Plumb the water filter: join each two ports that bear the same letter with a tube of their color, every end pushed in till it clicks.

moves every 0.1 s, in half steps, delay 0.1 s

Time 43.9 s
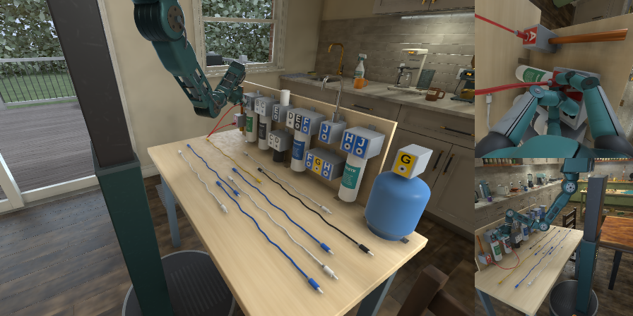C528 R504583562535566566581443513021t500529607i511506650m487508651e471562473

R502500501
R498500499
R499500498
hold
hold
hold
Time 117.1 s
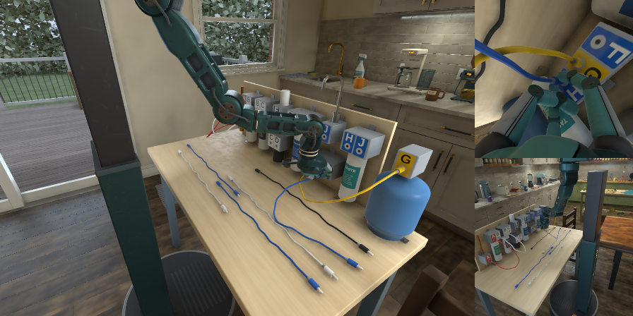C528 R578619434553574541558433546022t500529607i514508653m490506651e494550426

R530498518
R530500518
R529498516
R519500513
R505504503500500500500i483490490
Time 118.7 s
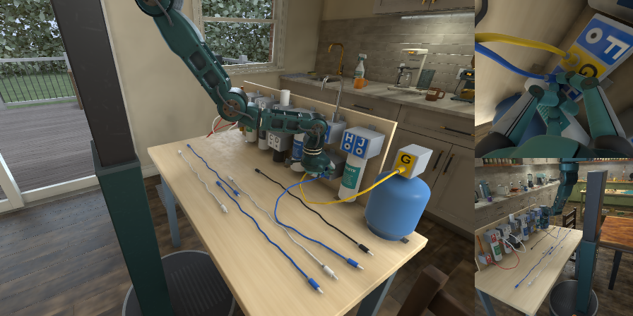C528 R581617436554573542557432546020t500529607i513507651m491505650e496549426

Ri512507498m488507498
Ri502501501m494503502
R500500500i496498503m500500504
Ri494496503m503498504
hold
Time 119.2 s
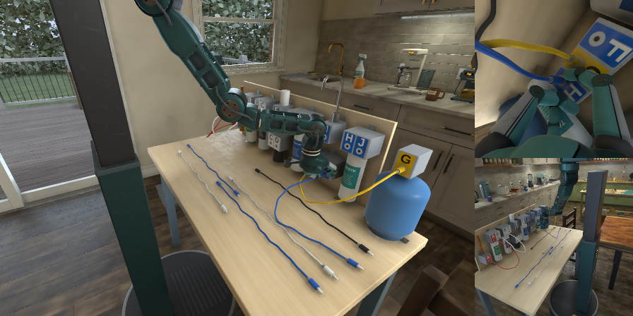C528 R580618435553574542558433546036t500529607i522512652m479512651e496549426

Rm503498501
Ri498499500
hold
hold
R496502501500508500500
R492506500500516500500
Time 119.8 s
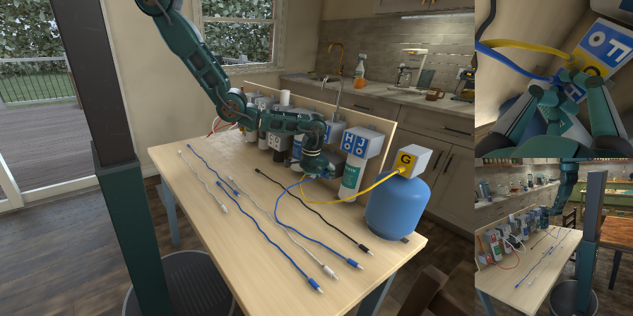C528 R580618435554574541559433545029t500529607i517510652m483510653e495549426

R489506501500516500500
R494504500500512500500
R496502501500508500500
hold
hold
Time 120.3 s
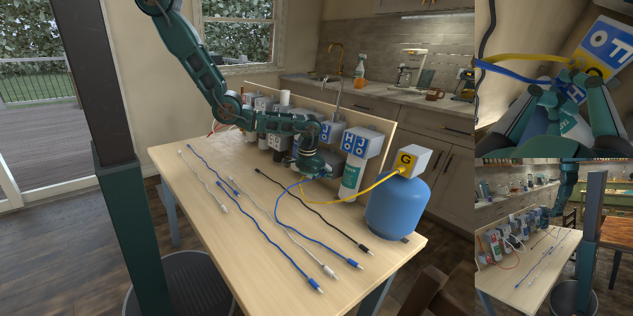C528 R578619435558574535563433539029t500529607i517510652m483510653e492551427

hold
Ri491495500m508495500
Ri479488490m521488490
hold
Ri476486484m524486484
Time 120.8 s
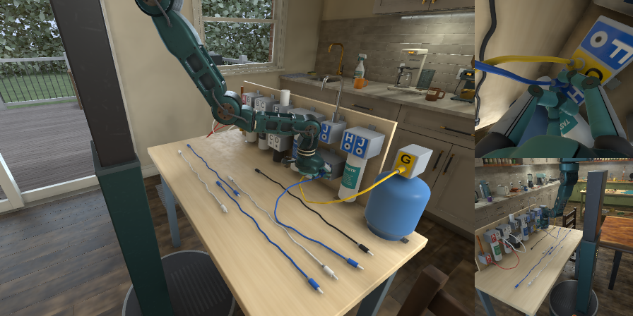C528 R579619435558574535563433539022t500529607i513507652m487507653e492551427

Rm524486483
hold
hold
Rm523487484
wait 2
R506500502
R511498505
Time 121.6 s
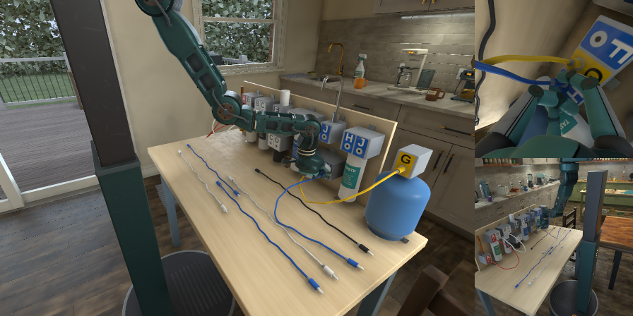C528 R579619435557574535563433539022t500529607i513507652m488507652e492551427

R516498508
R522498512
R528498513
R531496516
R531494514
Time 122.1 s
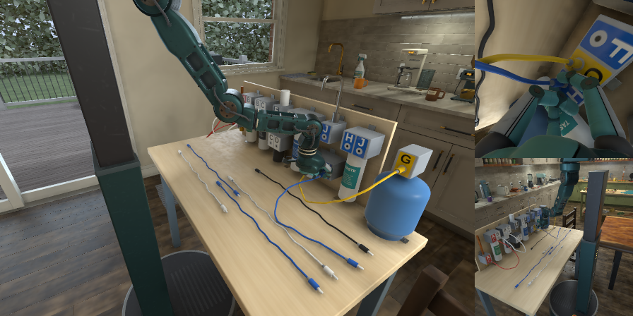C528 R579619436556575535564434539022t500529607i512507652m488507652e495549427

R531494516
R528496518
R526498517
R527500515
R529502514
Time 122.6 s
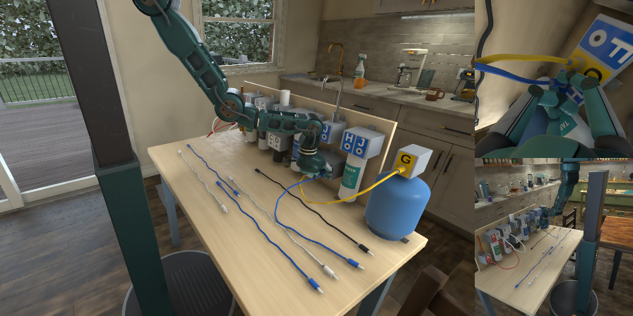C528 R579619436557575535564434539021t500529607i513507652m488507651e495549427

R530500512
R530496510
R530496512
R528496513
R522496512
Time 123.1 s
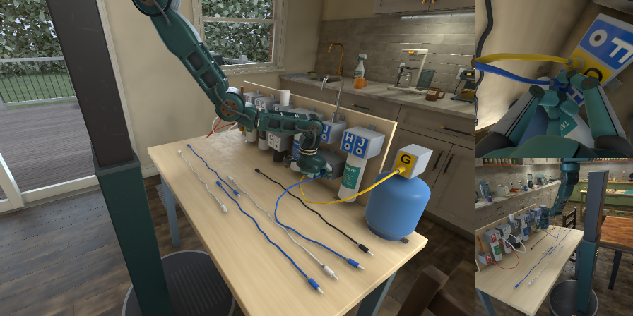C528 R580619436556575535564434539022t500529607i513507652m489507651e496549427

R514498508
R507498504
R502498501
R502498501
hold
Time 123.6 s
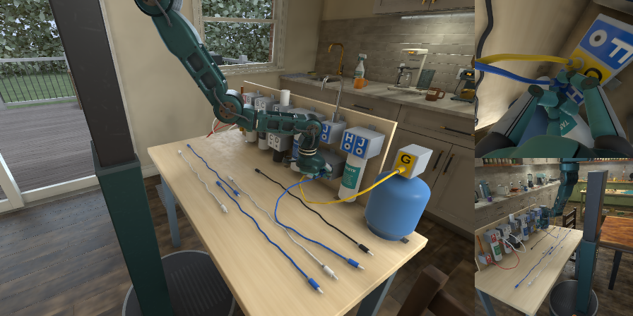C528 R579619436557574535563433539022t500529607i513508652m488507651e493551427

hold
hold
Ri506503500m492505500
R504498501i509505500m487507499
Ri511506499m488507498
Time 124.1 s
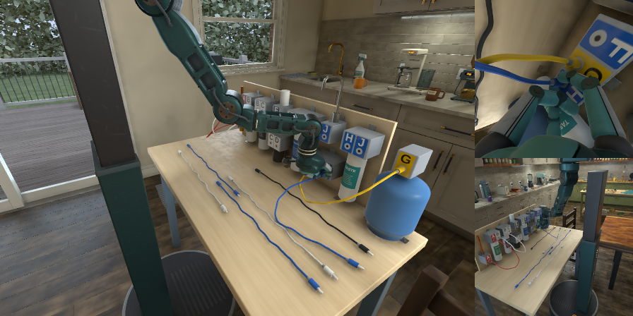C528 R579619436557574535563433539025t500529607i515508652m486508651e493550427

Rm491505500
Ri500500501m501499502
Ri495497501m505497503
hold
Rm504497501
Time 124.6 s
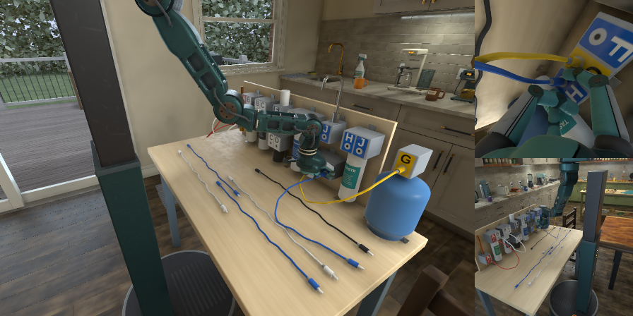C528 R580619436558574535563433539034t500529607i520512653m480512652e493550427

hold
hold
R489502495
R478502488
R476502488
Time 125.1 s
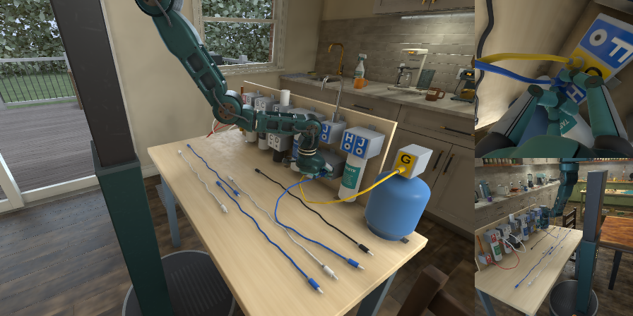C528 R578619435557574535563433539030t500529607i518510653m483510653e491552427

R484500490
R489502493
hold
hold
hold
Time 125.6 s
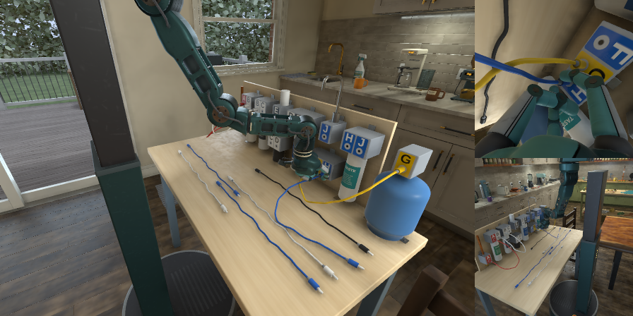C528 R575620433558574535563433539030t500529607i518510653m483510653e489553426

Ri482489493m518490493
Ri479488490m521488490
hold
Ri478487484m521488485
Ri477487482m523487482
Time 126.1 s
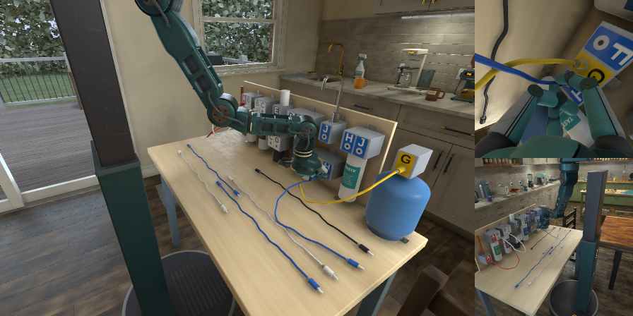C528 R575620433557574535563433539017t500529607i510506651m491505651e489553426

hold
Ri478487483
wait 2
R507498504
R514498510
R523498514
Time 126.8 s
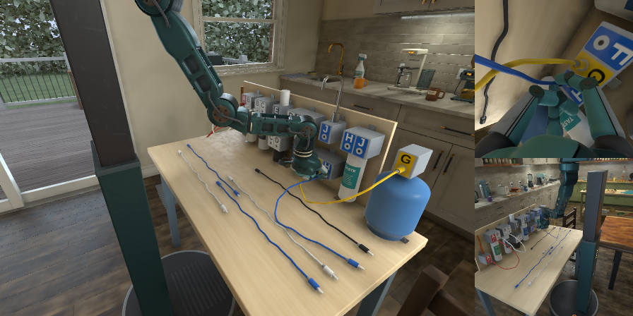C528 R575620433557574535563433539017t500529607i509505650m491505650e490553427

R531496516
R536496520
R543494524
R543492524
hold
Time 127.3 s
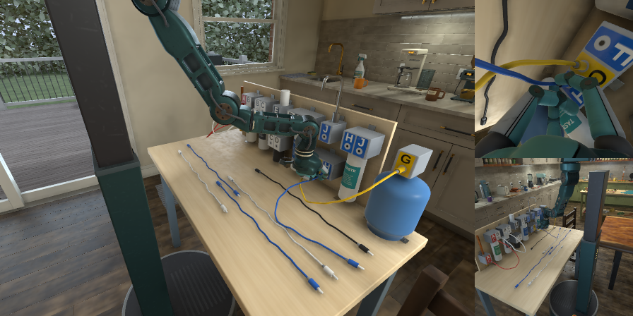C528 R577620434556575535564434538016t500529607i509505649m491505649e493550427

R534496521
R533498523
R533500523
R536502522
R536500520
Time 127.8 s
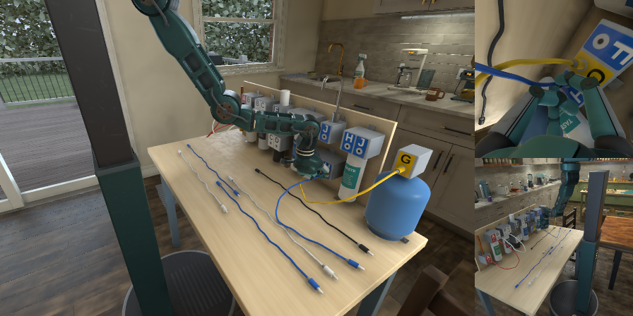C528 R577620434556575534564434539017t500529607i509505649m491505649e493551427

R537498518
R537496518501500496500
R534496519
R525496515
R516496510
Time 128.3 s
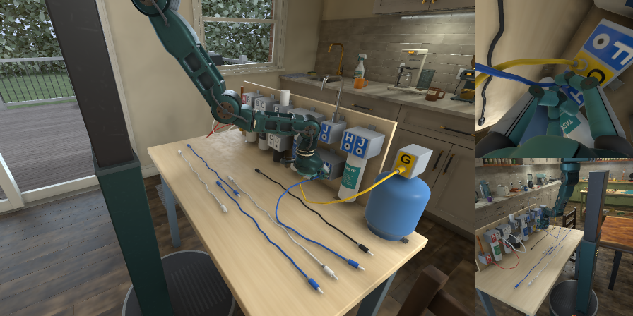C528 R577620434556575535565434538016t500529607i509505648m491505648e492551427

R507496504
R498496499
R498498499
hold
R498498499
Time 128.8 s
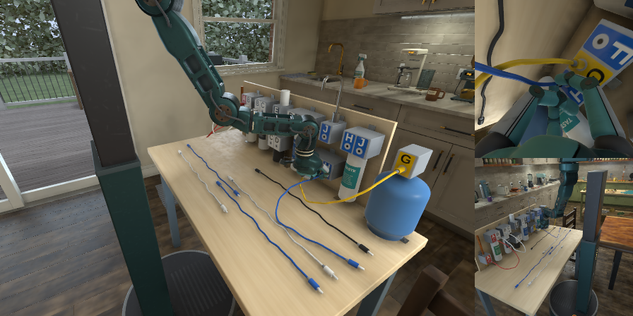C528 R577620434557574535563433539017t500529607i509505649m491505649e490552427

hold
hold
hold
R500500500
Ri509505498m491505498
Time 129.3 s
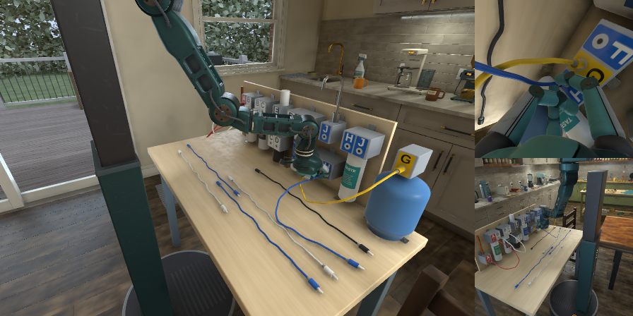C528 R576620434557574535563433539017t500529607i509505649m491505649e490552427

Ri512507498m488507498
R498500499
Ri511507501m489506501
Ri502501504m498501504
Ri498499504m502499504
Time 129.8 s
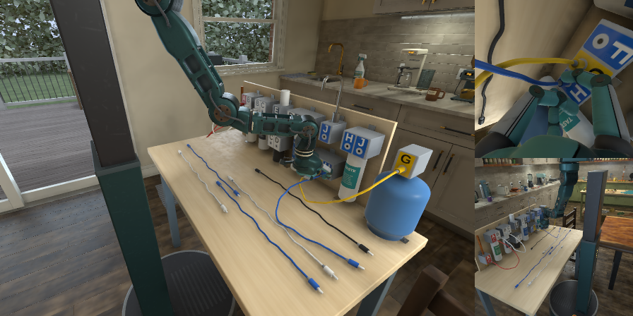C528 R576620434558574535563433538036t500529607i522513648m479512648e490552427

Ri495497504m505497504
hold
hold
hold
hold
